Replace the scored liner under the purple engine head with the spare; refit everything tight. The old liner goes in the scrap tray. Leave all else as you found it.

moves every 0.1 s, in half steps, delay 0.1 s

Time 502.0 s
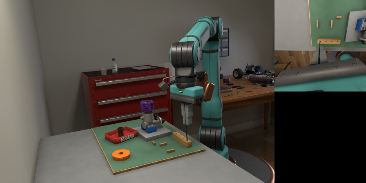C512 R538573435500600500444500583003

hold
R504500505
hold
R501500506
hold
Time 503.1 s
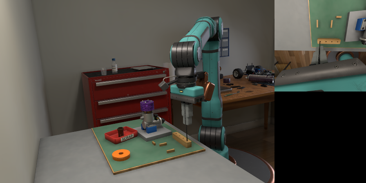C512 R538573435500600500444500583003

hold
R501502503
R501508503
R501512503
R501498503
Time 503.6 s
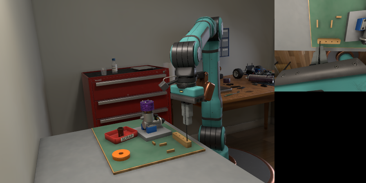C512 R538573435500600500444500583003

hold
hold
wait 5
R499500502
R500500500
hold
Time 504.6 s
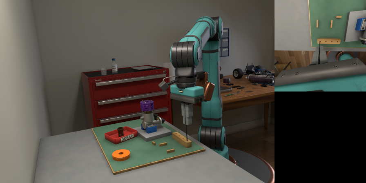C512 R538573435500600500444500583003

R503500499
R504500501
R505500503
R504500505
hold
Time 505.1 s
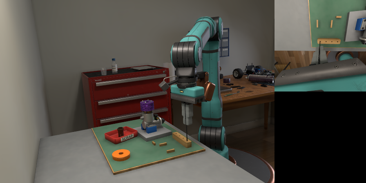C512 R539573435499600500444499583003

R501500506
R498500506
hold
R498500503
R502500501
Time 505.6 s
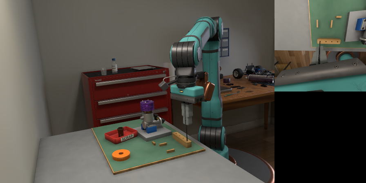C512 R538573435500600500444500583003

hold
hold
hold
hold
hold
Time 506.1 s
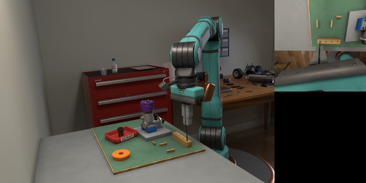C512 R539573435500600500444500583003

R501498503
R501502503
R501508503
R501512503
R501514503
R501514503
R502512501
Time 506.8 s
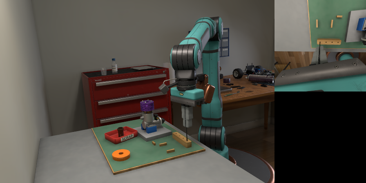C512 R538576435500600500444500583003

R502514501
R502512501
R501510503
R501504503498498499500
hold
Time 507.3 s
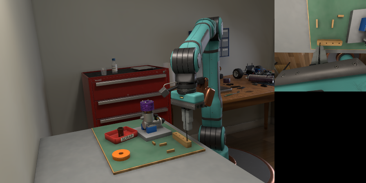C512 R538578435500600500444500583003

hold
hold
hold
R502500501500500500522
hold
hold
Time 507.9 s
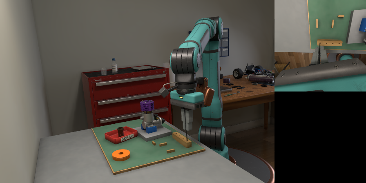C512 R538578435500600500443500582024

R502498504
R502484504500502500500
R502462504500504500500
R503426507503514495500
R503392509506528487500
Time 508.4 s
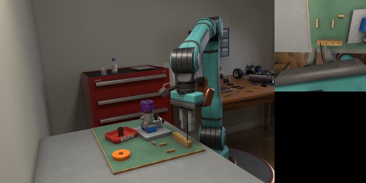C512 R539576435501600500444500583025

R506374516512552474500
R509376520516580458500
R513400523514604444500
R513434522507618434500
R512462519497626429500
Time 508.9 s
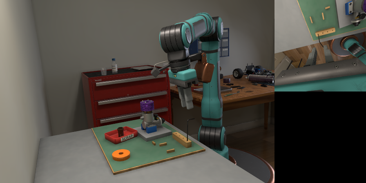C512 R540556438522597502484502599025

R511480515488628427500
R507488511476628430500
R500496506464628435500
R494506505453630444500
R486520504443630451500
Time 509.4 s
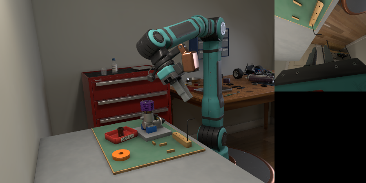C512 R541553440549577460562501578025

R480538508440624463500
R477558510444612475500
R477578513456588486500
R483588513473558493500
R490590510486532499500
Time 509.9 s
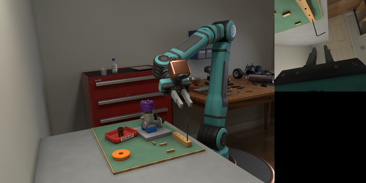C512 R538561440515545412599500517025

R495584505
R502564502
R502540502
hold
hold
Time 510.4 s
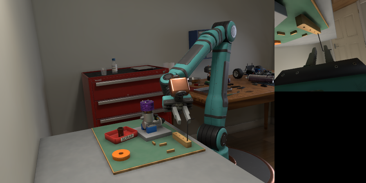C512 R537574441507542409600500508025

hold
hold
R503504490
R503508480500498500500
R504514470
R504514470500496500500
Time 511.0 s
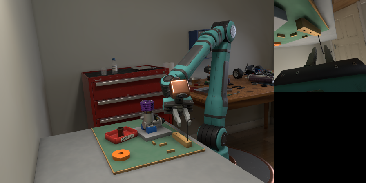C512 R537576440507542410600500508025

R504510478
hold
R503500494
hold
R502498500
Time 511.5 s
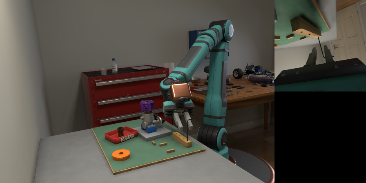C512 R537578436508542410600500509025

R502498502500500500476
hold
hold
hold
hold
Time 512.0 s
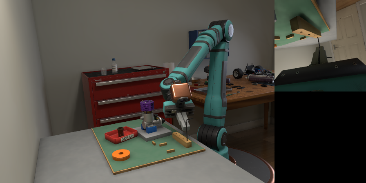C512 R538578436509542410600500509002

hold
R502480500
R502460500
R500440502
R500432502504498500500
R490438499514490501500
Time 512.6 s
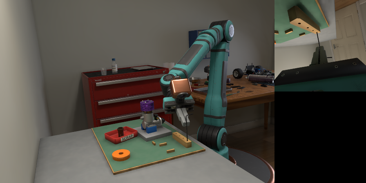C512 R538571436509543410600500510002

R482448496528480505500
R468470495543468509500
R458488494555460513500
R452504498562456517500
R447514498565454521500
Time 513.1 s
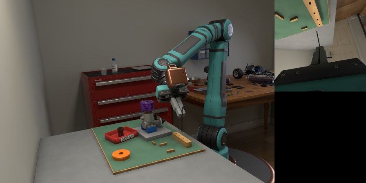C512 R532565435521564426596501529002

R444522500565454526500
R442528500564454530500
R441534500562452534500
R437538499560452537500
R436540499556452543500
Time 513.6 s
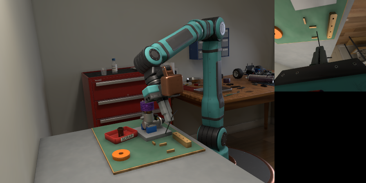C512 R521571435523591466582500557002

R433538498553452546500
R433536498549452548500
R432534495545452551500
R429534494542454554500
R430534492541454557500
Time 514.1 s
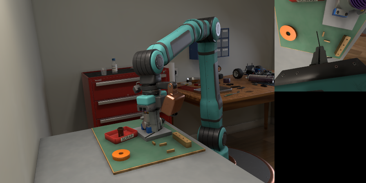C512 R508579434498600501561501579002

R433532491535456556500
R438534491529460553500
R453538491520466542500
R465542494514476531500
R480546496508484518500
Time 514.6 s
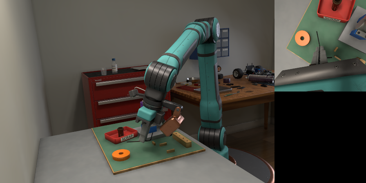C512 R497586432465593515539500592002

R491544499
R496532502
hold
hold
hold
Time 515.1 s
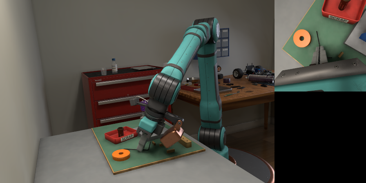C512 R496592431461591515536500593002

hold
hold
R501498502498500501511
hold
hold
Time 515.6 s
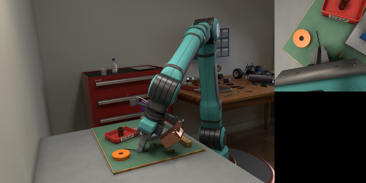C512 R496592431461591515536500593013

R503498503500500500500
R501488504
R501470502500502500500
R493456498495518493500
R480448493492542484500
R464456486482572473540
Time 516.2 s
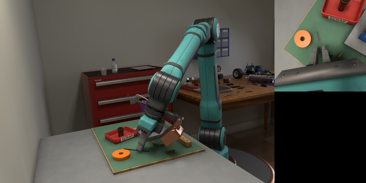C512 R496588431462591516540501592013

R450470479475596465540
R443482473465608465540
R438488469460614468533
R444490471461604474500
R454492475467584481500
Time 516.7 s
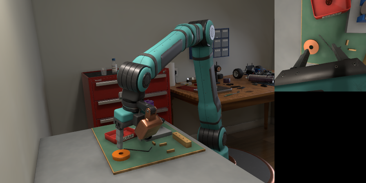C512 R486584427492599512586501551080

R466494483476558490500
R480494490487534495500
hold
hold
hold
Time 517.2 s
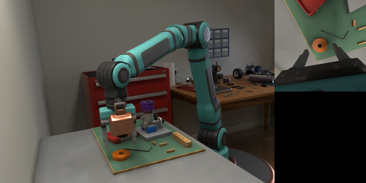C512 R481583424500600501598499521080

hold
R502518502
R502538500
R500554500
R500556500
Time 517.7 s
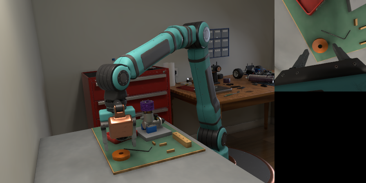C512 R481588423500600500598499520080

R500538500498500502500
R502522502
hold
hold
hold
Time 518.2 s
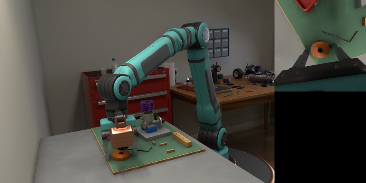C512 R480593423500600500598500520080

R502496502500500500460
R502496502500500500460
R502496502500500500460
R502496502500500500460
R502496502500500500490
R500496502500500500490
R500498502500500500490
hold
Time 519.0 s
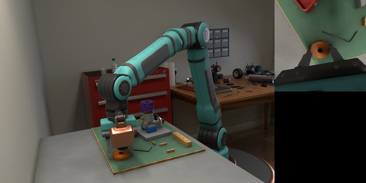C512 R480593423500600500598500520058

R502498502
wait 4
R503474505500498500500
R506450509500492500500
R516420530500472500500
R529402553500450500500
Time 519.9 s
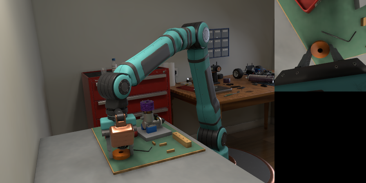C512 R481589424500600500598500522058

R543392577500426500500
R550388592500412500500
R555388600500402500500
R558388603500398500500
R560390606500396500500
